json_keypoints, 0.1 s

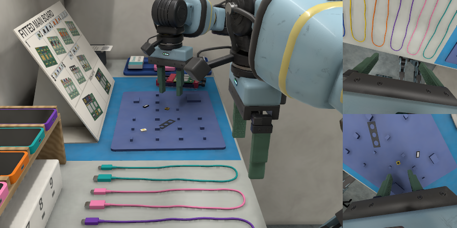R 502 -256 57, -1 -1 -100, 87 -49 -1, 42. L 404 226 142, 0 0 -100, 0 -100 0, 110. Base. Camera 537 722 426, -3 -91 -41, -100 4 0
{"right": {"points": [503.6, -254.3, 177.2, 475.0, -240.2, 57.4, 528.9, -270.9, 57.0]}, "left": {"points": [404.3, 225.7, 262.0, 404.3, 160.6, 142.0, 404.4, 290.6, 142.0]}, "base": [0.0, 0.0, 0.000]}

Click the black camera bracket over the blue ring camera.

{"right": {"points": [512.3, -198.1, 177.3, 485.8, -181.2, 57.4, 537.2, -216.0, 57.2]}, "left": {"points": [404.5, 225.9, 261.5, 404.5, 160.8, 141.6, 404.5, 290.8, 141.5]}, "base": [0.2, 0.0, 0.000]}
